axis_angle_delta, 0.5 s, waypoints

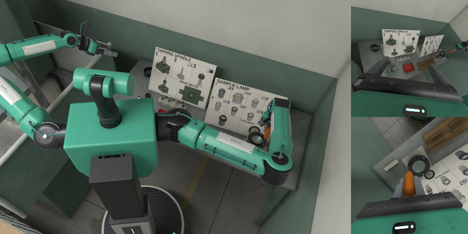R 168 -725 1084, -1 -1 -100, 81 59 -1, 25. L 562 42 1345, 23 -78 -58, -85 -45 27, 110. Base. Camera -562 -188 2283, 59 -5 -81, -9 -100 -1

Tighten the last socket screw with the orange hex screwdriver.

right position: 0.0 0.0 -0.4; rotation: -0.01 0.00 -1.00 49.5; gripper: 0.0
left position: 0.0 0.0 0.0; rotation: -0.72 -0.69 -0.01 0.1
base: 0.0 0.0 0.0
